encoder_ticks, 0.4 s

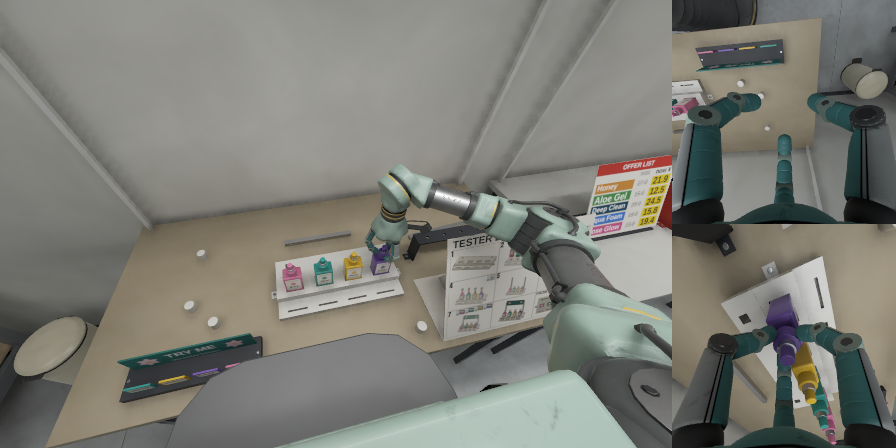R joints 61 44 -70 104 -148 116 69, 472 -236 954, -2 0 -100, -62 79 1, 24, tips 0 -17 146, 19 12 146, -18 11 146. L joints 122 83 -96 114 -135 148 89, 335 460 1223, -1 0 -100, -42 91 0, 58, tips 0 37 147, 32 -18 146, -33 -18 147. Torso joints 486. Base. Head -12 48. Camera 103 -15 1520, 66 -14 -74, -21 -98 0
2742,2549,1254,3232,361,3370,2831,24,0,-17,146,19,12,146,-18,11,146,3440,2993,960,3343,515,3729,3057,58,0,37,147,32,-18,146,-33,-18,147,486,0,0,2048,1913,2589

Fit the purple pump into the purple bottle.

2716,2550,1289,3238,342,3388,3373,9,1,-7,142,0,4,137,-2,3,138,3441,2992,959,3341,514,3730,3056,58,0,37,146,33,-17,147,-33,-18,146,485,0,0,2048,1913,2589
